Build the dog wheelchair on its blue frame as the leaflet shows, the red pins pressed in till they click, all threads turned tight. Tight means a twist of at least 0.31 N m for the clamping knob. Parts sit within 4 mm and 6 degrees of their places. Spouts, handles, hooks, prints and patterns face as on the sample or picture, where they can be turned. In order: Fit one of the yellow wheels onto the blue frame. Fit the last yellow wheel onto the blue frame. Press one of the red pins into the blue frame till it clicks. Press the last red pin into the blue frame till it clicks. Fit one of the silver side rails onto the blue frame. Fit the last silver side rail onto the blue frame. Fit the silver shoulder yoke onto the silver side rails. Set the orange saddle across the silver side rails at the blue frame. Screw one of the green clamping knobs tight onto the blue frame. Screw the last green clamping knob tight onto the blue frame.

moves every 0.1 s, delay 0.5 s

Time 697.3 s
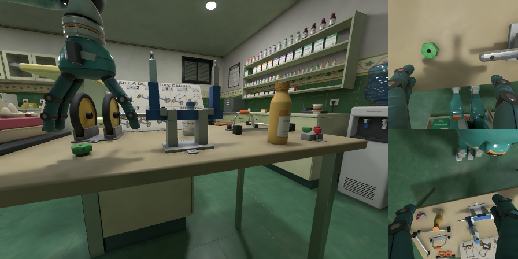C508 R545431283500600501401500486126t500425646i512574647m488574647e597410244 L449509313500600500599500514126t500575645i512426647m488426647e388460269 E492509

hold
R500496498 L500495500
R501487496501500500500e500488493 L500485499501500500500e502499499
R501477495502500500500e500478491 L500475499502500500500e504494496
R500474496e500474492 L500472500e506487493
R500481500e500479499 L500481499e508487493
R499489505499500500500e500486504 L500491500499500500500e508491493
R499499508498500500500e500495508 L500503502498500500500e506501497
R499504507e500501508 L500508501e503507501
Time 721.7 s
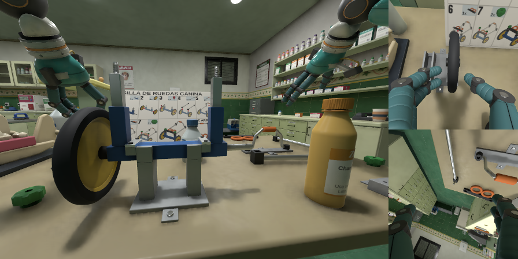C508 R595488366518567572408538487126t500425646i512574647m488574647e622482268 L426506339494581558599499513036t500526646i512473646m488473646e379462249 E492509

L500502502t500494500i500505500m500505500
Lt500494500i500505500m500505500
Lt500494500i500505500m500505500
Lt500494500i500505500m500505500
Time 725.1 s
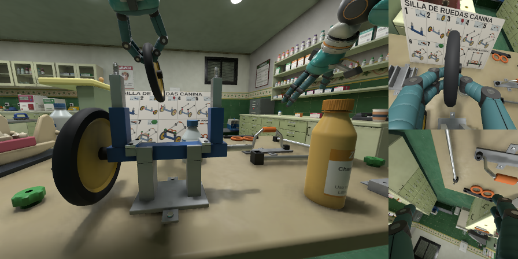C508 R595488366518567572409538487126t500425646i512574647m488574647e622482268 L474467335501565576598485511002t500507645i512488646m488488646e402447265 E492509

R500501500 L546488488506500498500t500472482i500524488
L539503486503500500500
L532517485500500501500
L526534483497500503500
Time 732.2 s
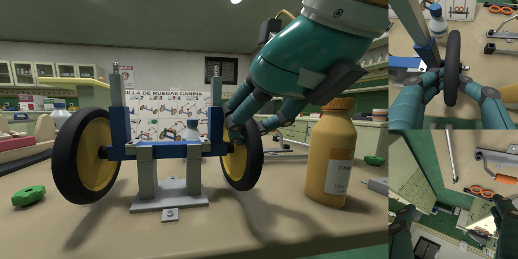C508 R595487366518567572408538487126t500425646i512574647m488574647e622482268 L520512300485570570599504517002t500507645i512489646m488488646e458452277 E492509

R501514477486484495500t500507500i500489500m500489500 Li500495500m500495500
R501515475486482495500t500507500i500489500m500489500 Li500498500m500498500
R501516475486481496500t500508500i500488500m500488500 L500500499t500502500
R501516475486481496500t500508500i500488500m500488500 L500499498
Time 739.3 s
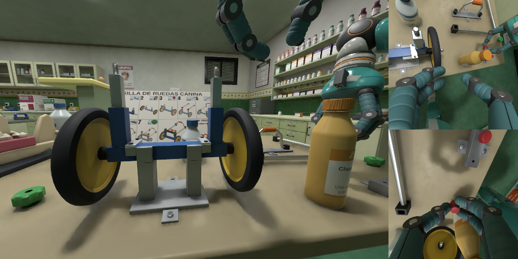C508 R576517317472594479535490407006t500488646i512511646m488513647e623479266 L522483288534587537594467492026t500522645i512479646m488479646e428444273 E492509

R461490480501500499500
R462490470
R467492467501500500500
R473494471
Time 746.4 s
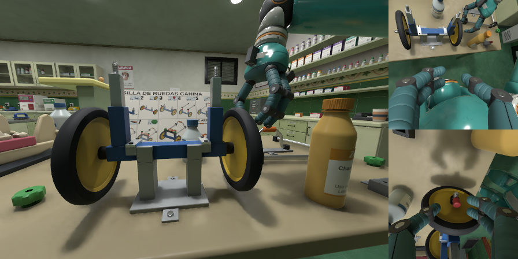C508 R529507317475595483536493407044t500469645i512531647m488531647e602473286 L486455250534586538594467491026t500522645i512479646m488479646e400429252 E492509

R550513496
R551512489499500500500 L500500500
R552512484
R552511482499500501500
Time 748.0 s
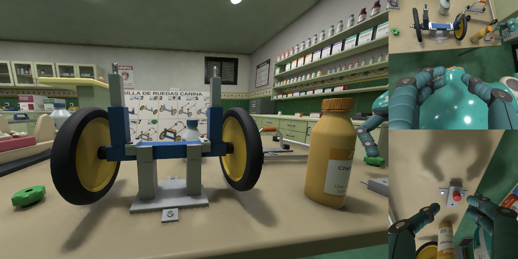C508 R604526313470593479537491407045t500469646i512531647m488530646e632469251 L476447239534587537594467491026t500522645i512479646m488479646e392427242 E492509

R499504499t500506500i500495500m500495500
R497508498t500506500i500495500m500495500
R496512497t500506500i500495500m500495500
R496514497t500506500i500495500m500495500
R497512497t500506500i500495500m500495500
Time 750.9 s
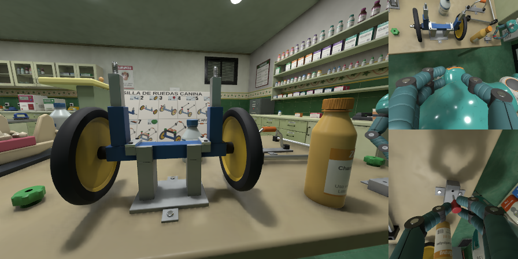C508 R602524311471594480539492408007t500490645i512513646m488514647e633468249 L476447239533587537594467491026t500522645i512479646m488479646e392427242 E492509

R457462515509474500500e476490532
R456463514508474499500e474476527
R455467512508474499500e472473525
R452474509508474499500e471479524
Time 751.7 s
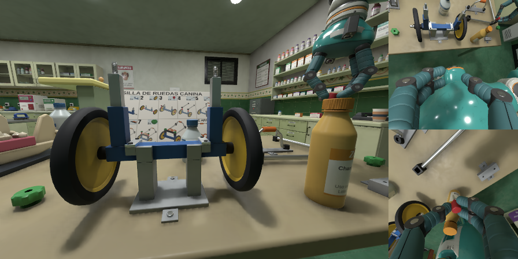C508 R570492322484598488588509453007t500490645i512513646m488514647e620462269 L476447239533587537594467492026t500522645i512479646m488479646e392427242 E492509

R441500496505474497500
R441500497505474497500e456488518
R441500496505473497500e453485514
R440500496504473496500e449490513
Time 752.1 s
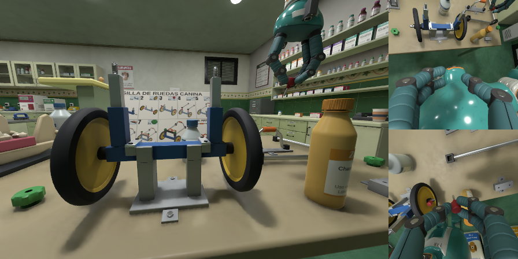C508 R548485324490599494599509492007t500490645i512513646m488514647e606453278 L476447239533587537594467491026t500522645i512479646m488479646e392427242 E492509

R440500496504474496500e445491511
R440502496503474495500e443489505
R440499496503473495500e440490500
R440499496503473495500e438496497
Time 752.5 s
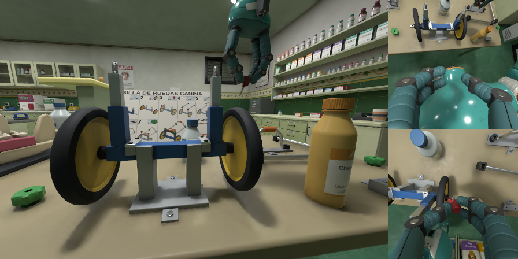C508 R525485323496600498596504527007t500490645i512513646m488514647e589448287 L476447239533587537594467492026t500522645i512479646m488479646e392427242 E492509

R441501496502473495500e435500493
R441501496501474494500
R445500496501476494500
R450501497501477495500
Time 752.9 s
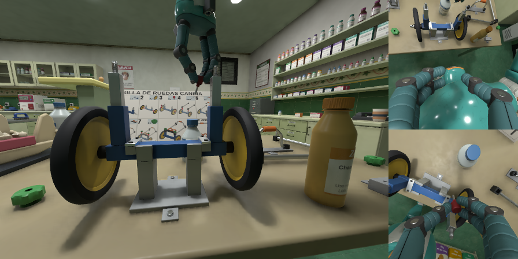C508 R496485321504600504574494567007t500490645i512513646m488514647e565443291 L476447239533587537594467492026t500522645i512479646m488479646e392427242 E492509

R459501497501481496500
R471503496501485496500
R479504495500488497500
R482504495500489498500
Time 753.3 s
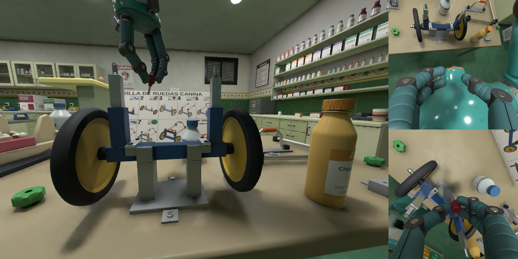C508 R474485320510599508547488588007t500490645i512513646m488514647e536443287 L476447239533587537594467491026t500522645i512479646m488479646e392427241 E492509

R482505495500489498500
R484508492500488497500t500508497m500492497
R488513487500487495500
R492517484500486495500
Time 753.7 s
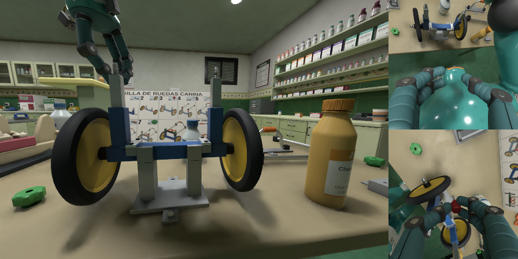C508 R456486318515598513516485597007t500490645i512513646m488514647e512446277 L476448239533587537594467491026t500522645i512479646m488479646e392427242 E492509

R494520481499485495500
R498525476499483494500
R500528473498483494500
R502523479498487495500
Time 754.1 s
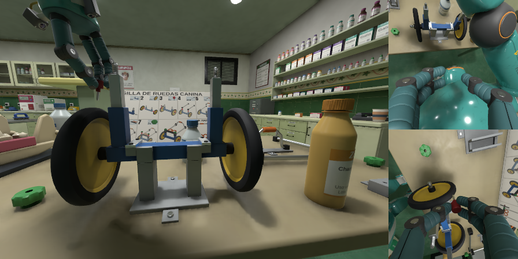C508 R449489314517597515499485599007t500490646i512513646m488514646e501450268 L476448239533587537594467491026t500522645i512479646m488479646e392427242 E492509

R501514487499492497500
R500506494
hold
R500500500499500500500
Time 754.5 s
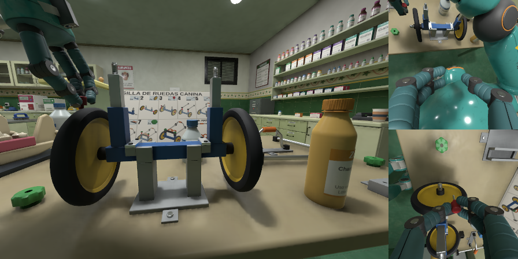C508 R447499305522596519474487596007t500489646i512513646m488514646e504451272 L476448239534587537594467491026t500522645i512479646m488479646e392427241 E492509

hold
hold
R501501500
R501504500501500499500
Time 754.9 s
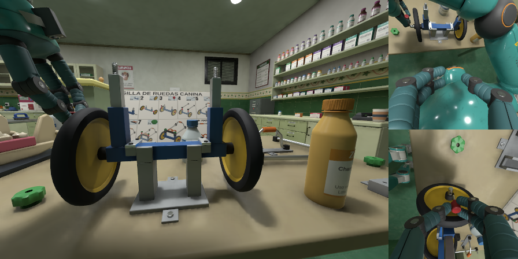C508 R447504300523595520464489593007t500489646i512513646m488514646e507452275 L476447239534587537594467491026t500522645i512479646m488479646e392427241 E492509

R503508500501500497500
R503510499501499496500
R504510499501499496500
R503509499501500497500
R502505500501500498500
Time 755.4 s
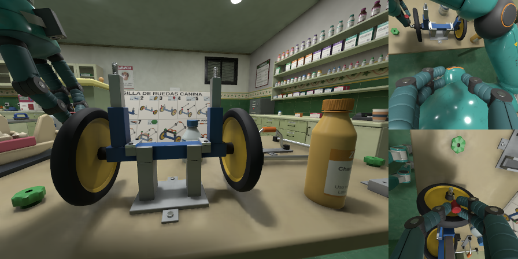C508 R447504300523595519464490593007t500489646i512513646m488514646e507453275 L476447239534587537594467491026t500522645i512479646m488479646e392427241 E492509

hold
R500500500
hold
hold
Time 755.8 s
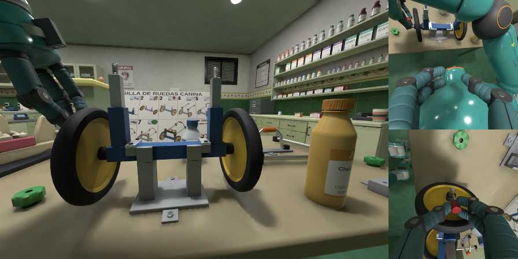C508 R448508300528594521462490592007t500489646i512513646m488514646e506454275 L476448239534587537594467491026t500522645i512479646m488479646e392427242 E492509

R501501500500500501500
R501502500501500501500
R502503501
R502504500
R501504500
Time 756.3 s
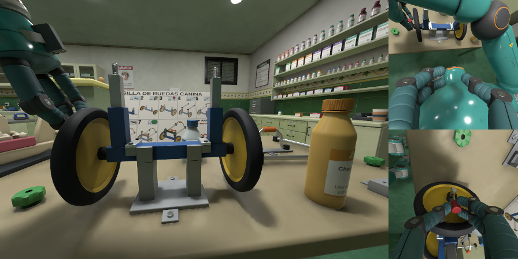C508 R449509300529593522462490592007t500489646i512513646m488514646e505455275 L476447239534587537594467491026t500522645i512479646m488479646e392427241 E492509

R500504500
R500503500
R500502500
hold
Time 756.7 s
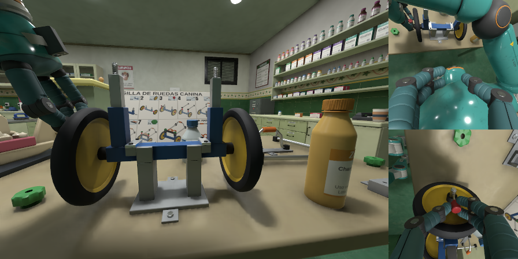C508 R449510300529593523462489592007t500489646i512513646m488514646e507455276 L476448239533587537594467491026t500522645i512479646m488479646e392427242 E492509

hold
Rt500511495i500491496m500491496
R500501499t500521489i500484493m500483493
R501501499t500530481i500476488m500476488
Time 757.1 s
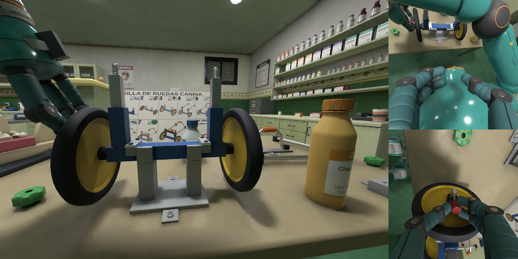C508 R450512300529593523462489592007t500489646i512513646m488514646e507456276 L476448239534587537594467491026t500522645i512479646m488479646e392427242 E492509

R501502499500500501500
R501503500
R502504500499500502500
R502504500i500476488
R501504500500500502500
R501505500
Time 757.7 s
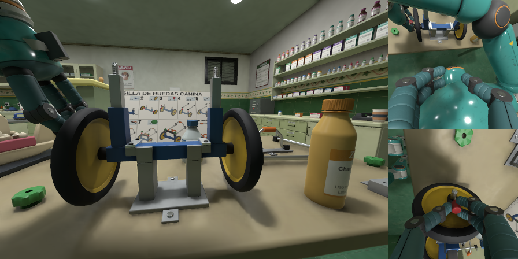C508 R450512300529593523462489592005t500491645i512512646m488513646e507456276 L476448239534587537594467491026t500522645i512479646m488479646e392427242 E492509

R501506500
R501507501
R500508500
R500508500
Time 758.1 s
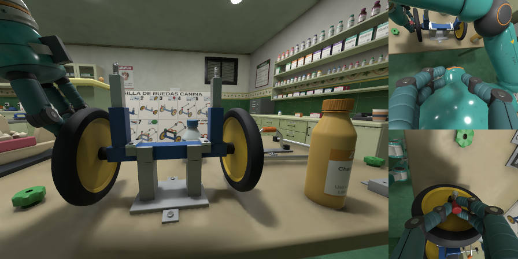C508 R450513300526594522462489592004t500491645i512512646m488513645e509456278 L476448239534587537594467491026t500522645i512479646m488479646e392427242 E492509

R501509500
hold
R501508500499500500500t500529481i500477489m500477489
R500506500
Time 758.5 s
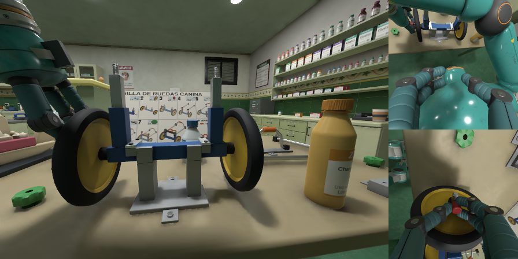C508 R450515300525594523462488592004t500491645i512512646m488513645e510457279 L476448239534587537594467491026t500522645i512479646m488479646e392427242 E492509

R500504501
R500502501
R500501500
R500500500
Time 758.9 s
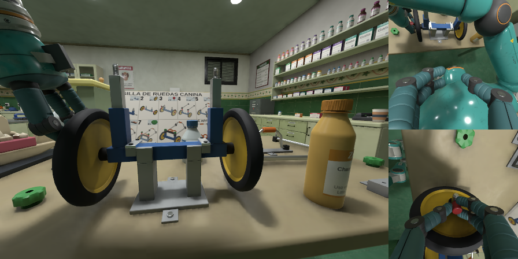C508 R450516300525594523463487592003t500492644i512512645m488513645e510457279 L476448239533587537594467491026t500522645i512479646m488479646e392427242 E492509

hold
hold
hold
Rt500516492i500488495m500488495 L500491500
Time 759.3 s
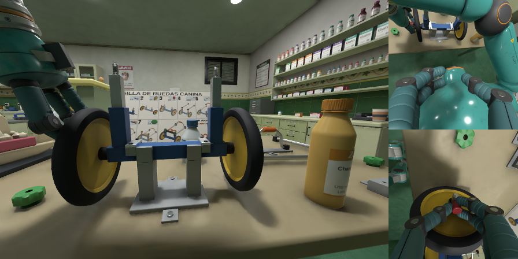C508 R450515300524594522462488592003t500492644i512512645m488513645e510457279 L476448239533587537594467492026t500522645i512479646m488479646e392427242 E492509

Rt500499500i500499500m500499500 L500483501
Rt500499500i500501500m500501500 L500480500
Rt500498500i500502500m500502500 L500482500
Rt500497500i500503500m500503500 L499489500
Rt500490500i500508500m500508500 L500496500
R499497499t500480500i500519500m500519500
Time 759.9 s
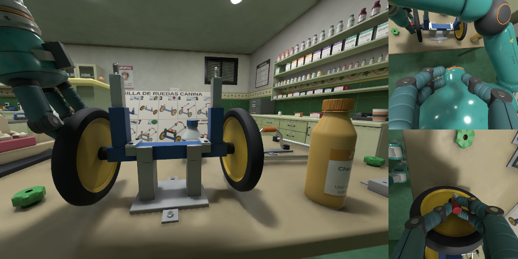C508 R450515300525594522463488592004t500492644i512512646m488513645e510457279 L476446239534587537594467491026t500522645i512479646m488479646e392427241 E492509

R498491499i500522500m500521500 L500500501
R495481497i500511500m500511500
R493473498500501500500t500496500i500502500m500501500
R490466505501504502500i500497501
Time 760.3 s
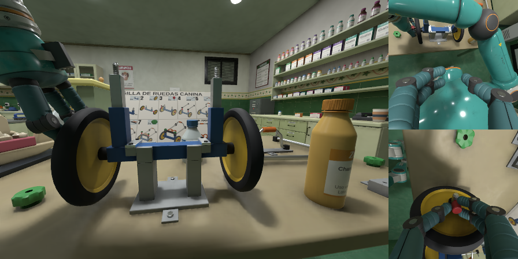C508 R450515300525594522463488592010t500488645i512515646m488516646e510457279 L476439239534587537594467491026t500522645i512479646m488479646e394424241 E492509

R490464514502506503500
R492471516502506502500
R495481513501504502500i500499500m500499500
R497486512501504502500
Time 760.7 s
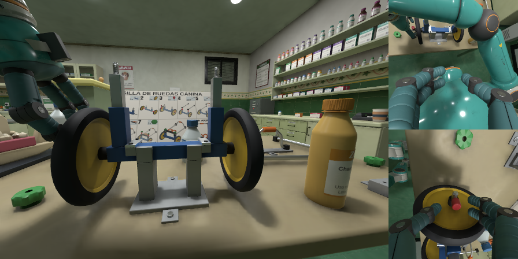C508 R449511299525594522463488592047t500470645i512534646m488534646e509455278 L476438239533587537594467491026t500522645i512479646m488479646e395424241 E492509

R498485512501504502500
R497486512501504502500
R500485514502505502500
R510482520503508503500e495499491
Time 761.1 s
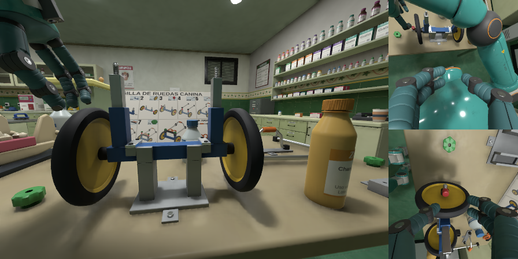C508 R445497303524595522470485594045t500469645i512531647m488531646e503450271 L476439239533587537594467491026t500522645i512479646m488479646e395424241 E492509

R519481524503510504500e515489514
R523489520502508503500
R521496512501506502500
R520500508501505502500
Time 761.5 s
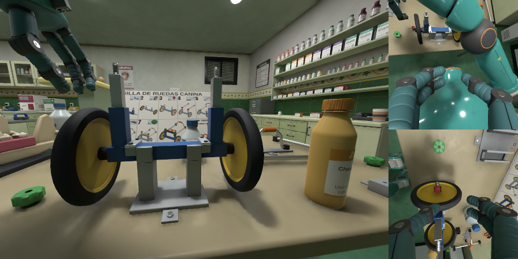C508 R444491308522595522475484596045t500469645i512531647m488531646e497450264 L476439239533587537594467491026t500522645i512479646m488479646e395424241 E492509

R518499507501504502500
R519498508501504502500
R531499512501507503500
R547500517502510504500
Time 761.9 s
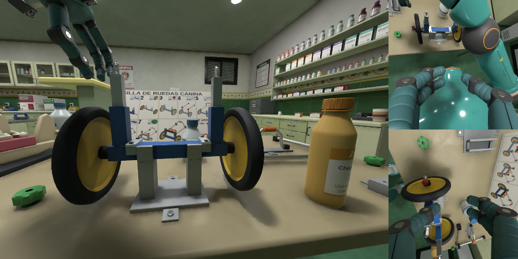C508 R450483317520595523488479597045t500469645i512531647m488531646e501447267 L476438239534587537594467491026t500522645i512479646m488479646e395424241 E492509

R556500521502512505500
R557500521502512505500
R557500520501512505500
R556500520501512505500
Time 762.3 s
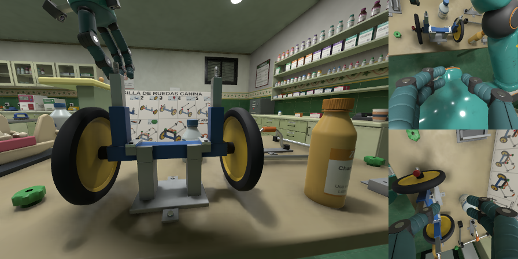C508 R459483320519595523495477597045t500469645i512531647m488531646e515443277 L476438239534587537594467491026t500522645i512479646m488479646e395424242 E492509

R556500521502512505500
R557500521502512505500
R557500521501512505500
R556500521501512505500
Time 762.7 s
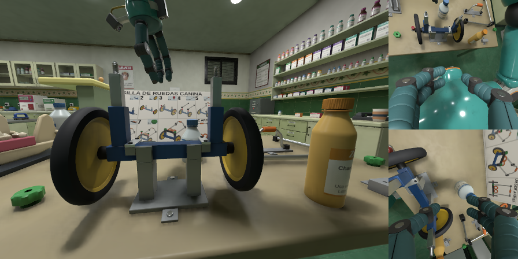C508 R480483328516596523513474596045t500469645i512531647m488531646e540440288 L476438239534587537594467491026t500522645i512479646m488479646e394424241 E492509

R556500521501512505500e541502492
R556500521501512505500
R556500521501513505500
R557501521501513505500
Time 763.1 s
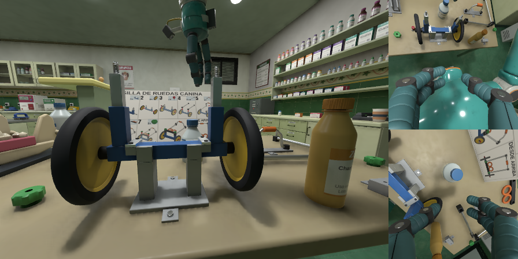C508 R505483337512596524532474591045t500469645i512531647m488531646e563441290 L476438239534587537594467491026t500522645i512479646m488479646e395424241 E492509

R556500521502512505500
R556501521501512505500
R555504519501512505500
R553510516501512505500
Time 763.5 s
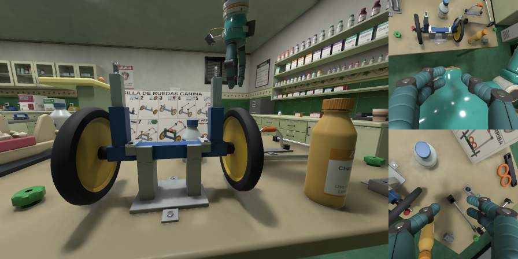C508 R529483347509597523550476583045t500469645i512531647m488531646e581443288 L476438239534587537594467491026t500522645i512479646m488479646e395424241 E492509

R551517512501512505500
R550524508501512505500
R548531504501512505500
R546537501500513505500
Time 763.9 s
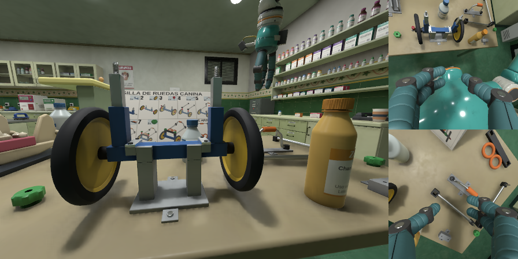C508 R554483356505597523566479572045t500469645i512531647m488531646e593446284 L476438239534587537594467491026t500522645i512479646m488479646e395424241 E492509

R545540500500513505500
R545540500500512505500
R545539499500512506500
R544539499500512506500
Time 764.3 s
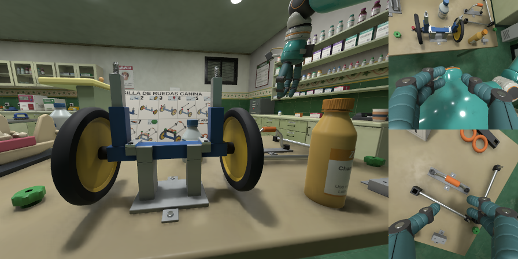C508 R573489361502597523578484561045t500469645i512531647m488531646e603451280 L476438239534587537594467491026t500522645i512479646m488479646e395424241 E492509

R541537500500511505500
R535532500500510504500
R526523500500508503500
R517515500500505501500
